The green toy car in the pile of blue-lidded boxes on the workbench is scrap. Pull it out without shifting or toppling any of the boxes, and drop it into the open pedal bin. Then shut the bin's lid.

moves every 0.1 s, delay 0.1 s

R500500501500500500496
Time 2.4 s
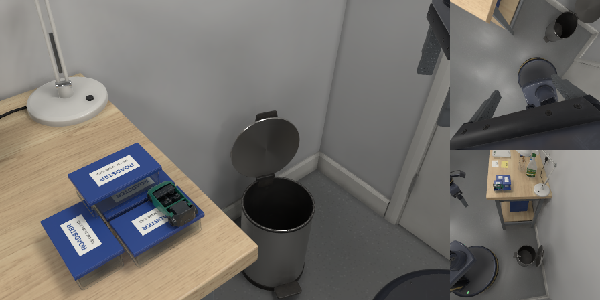C541 R565588371499600500513500599110e645559378

R493502499501502502500
R481506497502505504493
R469511494504507507500
R458515492505509510493
R452516490506511512500
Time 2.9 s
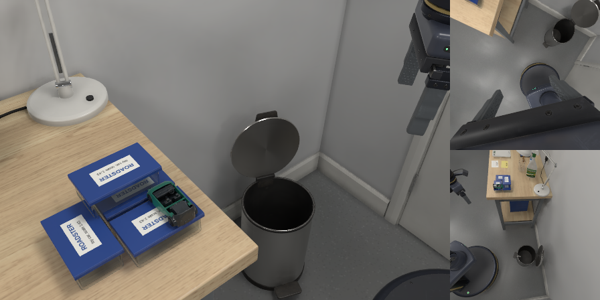C541 R558591369494600504520497598100e641559378

R450516491506512512494
R449517491506512512500
R448517491506512512494
R450516490507512513500
R451515491507512513496
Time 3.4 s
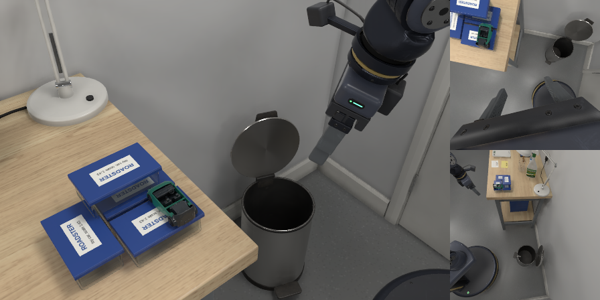C541 R527601364474594522544492589081e625562373

R452515491506512513500
R452515492506513513495
R453514492507513513500
R454514492507512513496
R456513493507511513500
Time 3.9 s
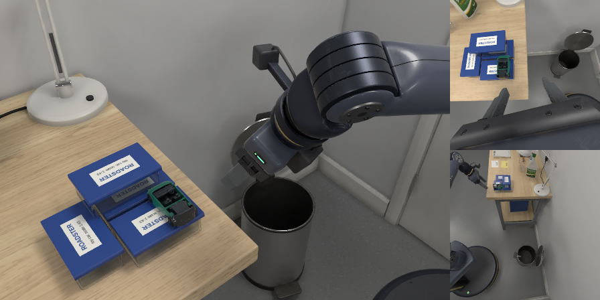C541 R503609360462584539564493576072e605571363

R458512493506511512500
R465510494505510510500
R473508496504507508500
R484504498503504505500
R494501500501502503497
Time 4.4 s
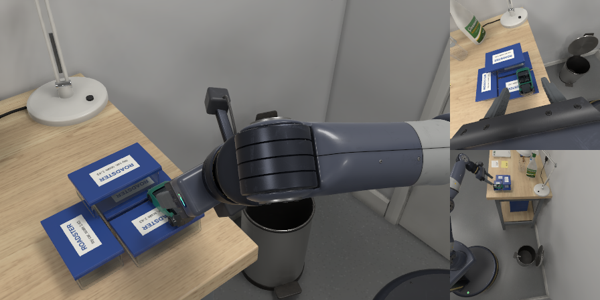C541 R481616357457570556579499561068e585589354

hold
hold
hold
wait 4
R502498502
hold
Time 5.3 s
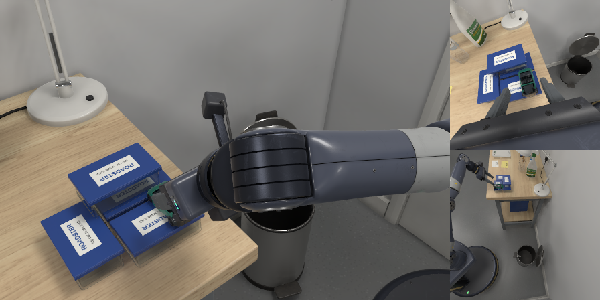C541 R480616357456569557579500561065e584591353

R502498501
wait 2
R497506506
R493514511500500500497
R492520513
R492520513
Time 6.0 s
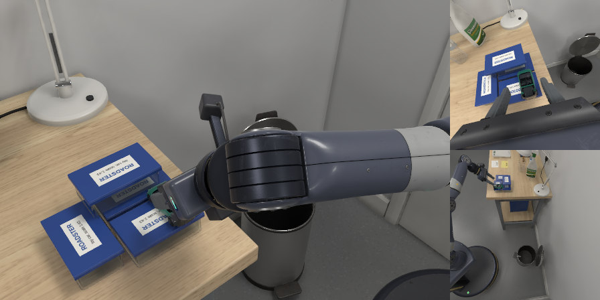C541 R479619359456569557579500561063e583591354

R492518512
R493515510
R495512508
R497508506500500500497
R499504504
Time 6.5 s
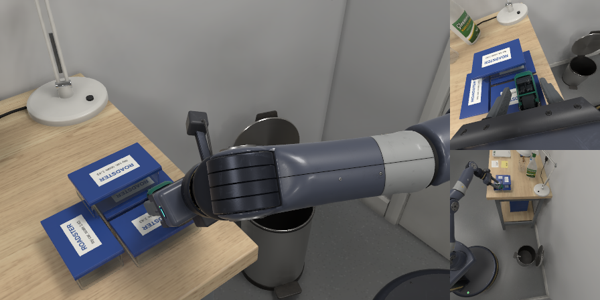C541 R474629365456569557579500561062e581593356

hold
hold
R501498500500500500460
R501498500500500500460
R501499501500500500460
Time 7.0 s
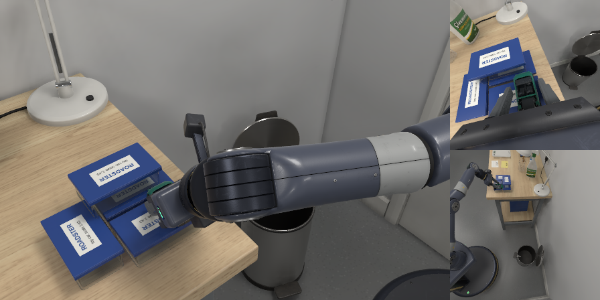C541 R474630365456569557580500561051e580594357

R501499501500500500460
R501499501500500500490
R502499501500500500490
R502499501500500500490
hold
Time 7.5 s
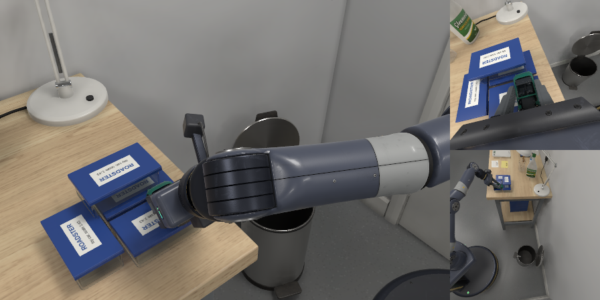C541 R474630365457569557579499561041e580594357

hold
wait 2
R504498497
R507497493
R512496490
R516495491
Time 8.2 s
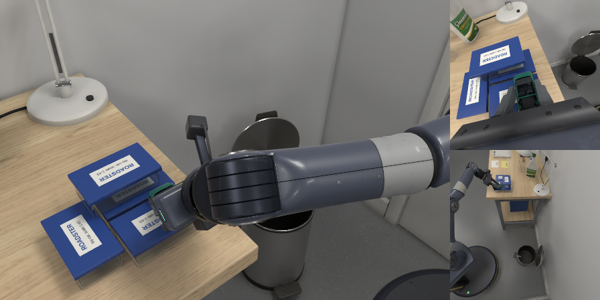C541 R475629364457569557579499561041e581593356

R522494496499500500500
R527494503
R531494513498501500500
R533496521497502499500
R534499529496502499500
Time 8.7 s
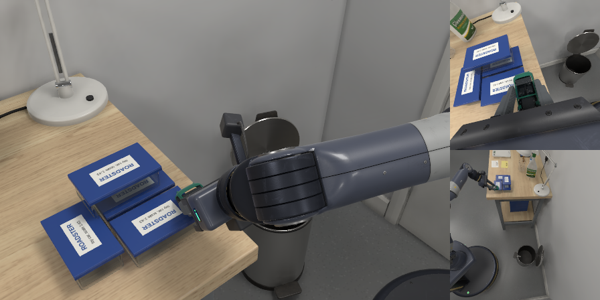C541 R487627363456570557580500561041e593581358

R534503534496502498500
R531509540496502498500
R526515543496503498500
R521521544496503498500
R517525544497502499500
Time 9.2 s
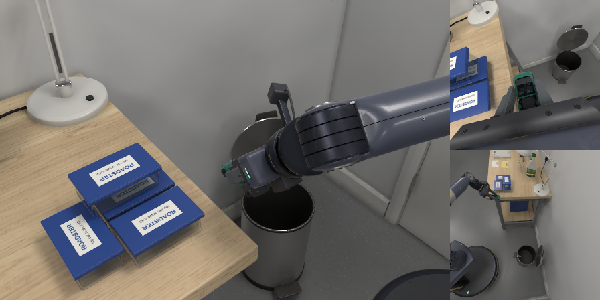C541 R503630379460574553581503558041e608569369

R514529542497502499500
R513532540496502499500
R512535538496502498500
R511537536496502498500
R511539534496502499500
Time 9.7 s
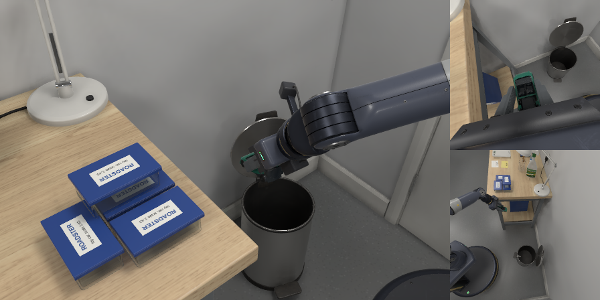C541 R512648404464580549584505554041e611567377

R511540534496502499500
R511539532497502499500
R510541532497502499500
R510542531496502499500
R510542531496502499500
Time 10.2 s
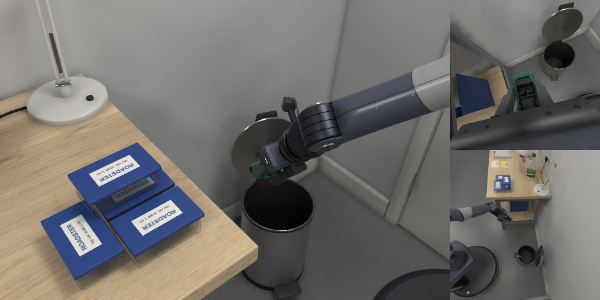C541 R518671422468584545586506550041e604571385

R510542530496502499500
R510542529496502498500
R510541529497502498500
R510542530497502499500
R510543530496502499500
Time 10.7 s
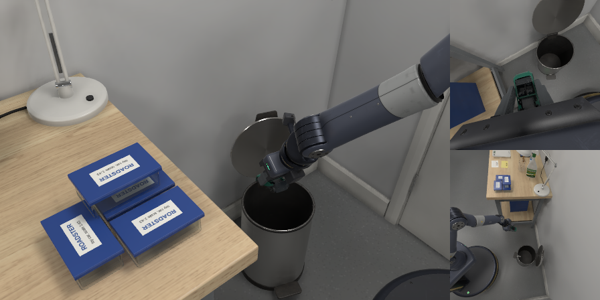C541 R524694439472588539588507546041e593580397

R509542530496502499500
R509541529497502499500
R509542529497502499500
R509543530496502499500
R510541529496502499500
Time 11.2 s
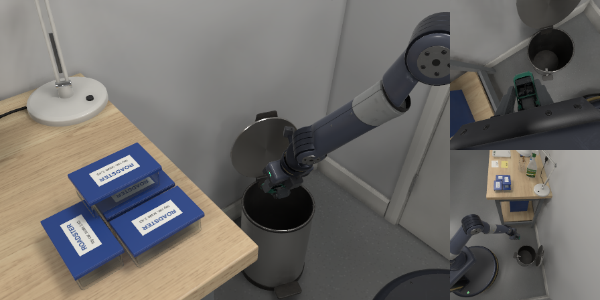C541 R529719455476591534590509542041e584595413

R510541529497502499500
R509542529497502499500
R509542529496502499500
R509542529496502499500
R509542529497502499500
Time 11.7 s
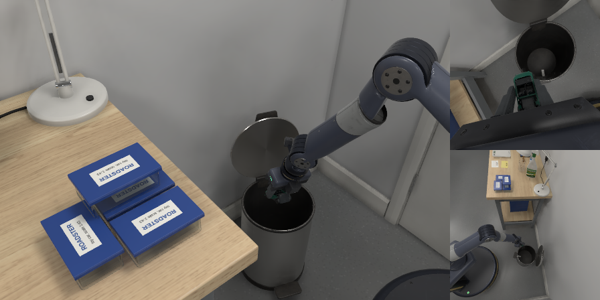C541 R535743471479594528592509538041e581615429

R509541529497502499500
R510542530496502499500
R509541529496502499500
R508539527497502499500
R508535524498502499500
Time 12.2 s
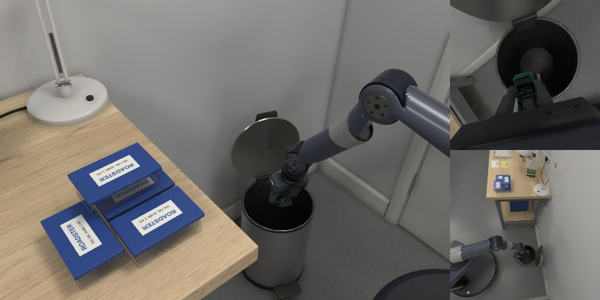C541 R539764486482596522593510534041e584640442

R507527519498501500500
R505520514499501500500
R503510508
R501502502500500500500
hold
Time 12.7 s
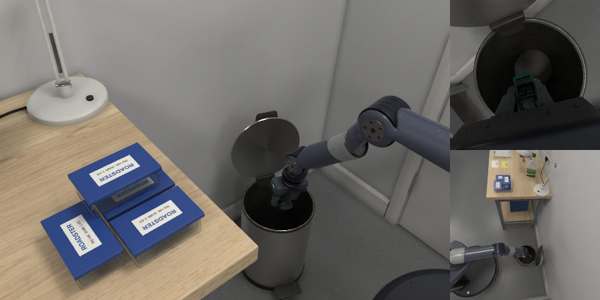C541 R543781497484597518594510531041e588657446

hold
hold
hold
R499499499
hold
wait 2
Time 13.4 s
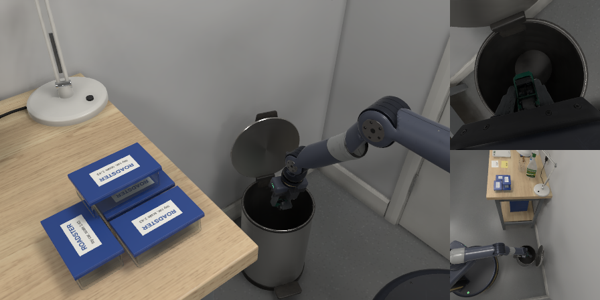C541 R543780497484597518594510531041e588658446

R500500499500500500523
hold
hold
hold
hold
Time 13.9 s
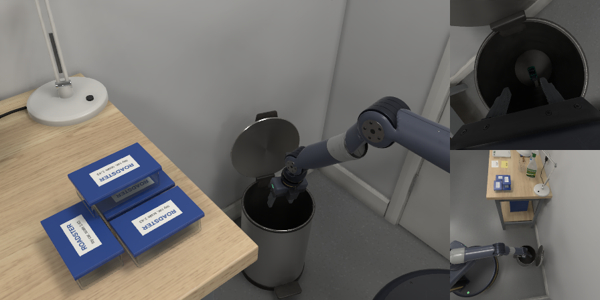C541 R543781497484597518594510531064e588658446

hold
R500493502501500501500
R499482505502500502500
R497471508504499503496
R496462511506499504500
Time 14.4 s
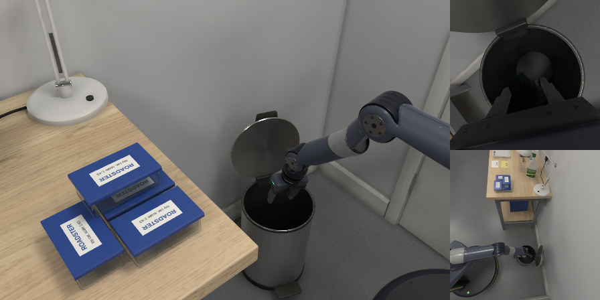C541 R542776498482596520594511532064e588654446

R495456513507499505493
R495451515507499506500
R495452515507498506497
R494450516508498505500
R494452517507499505497
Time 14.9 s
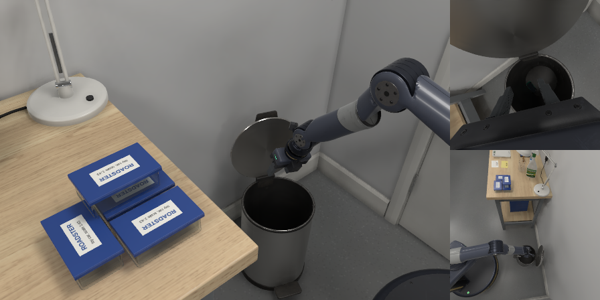C541 R540751506472590533592515536054e590633446

R494452519507499505500
R494453520508499505492
R493454521508499505500
R492454523508499505490
R492454525509499505500
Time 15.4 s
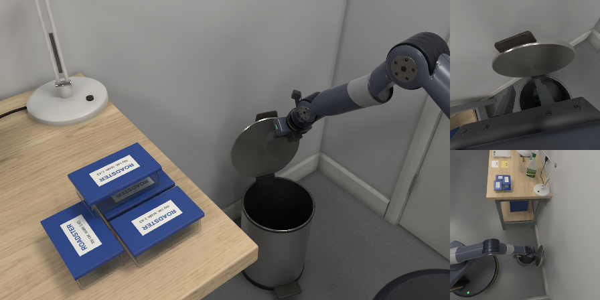C541 R536725517463582545590518541039e594618444

R492459525508499504490
R492463525507500504500
R493470522506500503495
R495476517505500503500
R497485510503500502500
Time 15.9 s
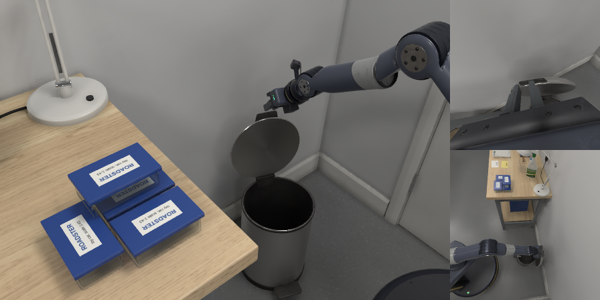C541 R532705531458573555588518544019e598612444

R499492505502500501500
hold
hold
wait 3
R501500498
hold
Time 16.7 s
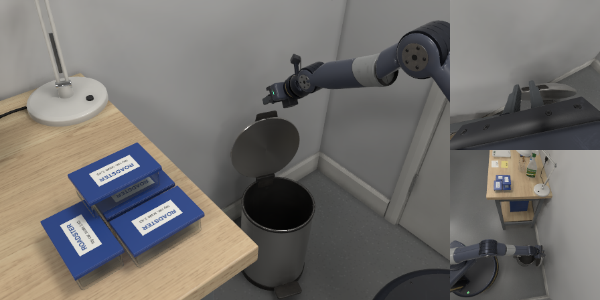C541 R532703533457571556588518544019e598612444

hold
hold
R498512512
R494525525500501499500
R490530526
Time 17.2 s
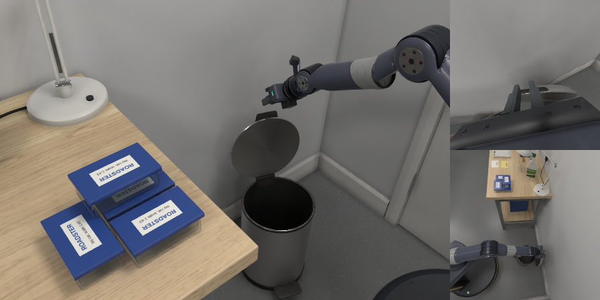C541 R531705534457571556588518544019e598614446

R487525519
R490521511501500501500
R495518502
R502510489
R507503478500500501500
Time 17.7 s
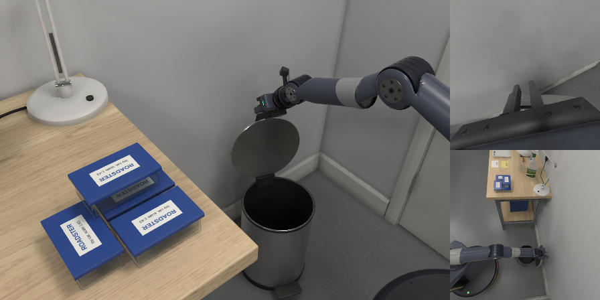C541 R527720543458571557588517544019e595635451

R511500468498499500500
R514501462495499499500
R515503458494500498500
R517506455493501497500
R517509454492501497500
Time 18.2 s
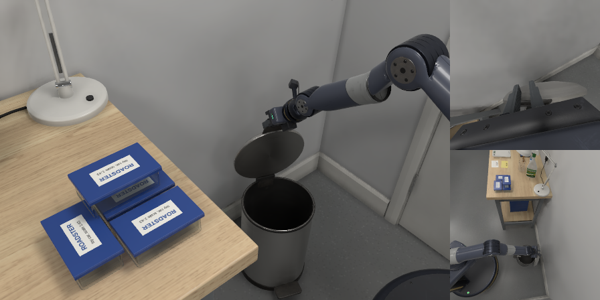C541 R532721526458574552588519543019e595619446

R517511453492501497500
R518513454492500496500
R517513456491500495540
R515505460492501496540
R513494465493501496540
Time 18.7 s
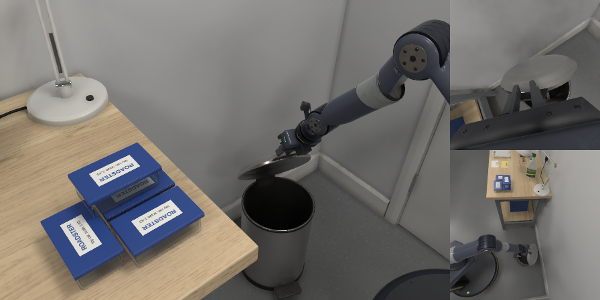C541 R541728498465585539590520539026e594609439

R511481467493501496540
R509471472494501496540
R507463479495500497540
R505461485496500497540
R503466491496500498540
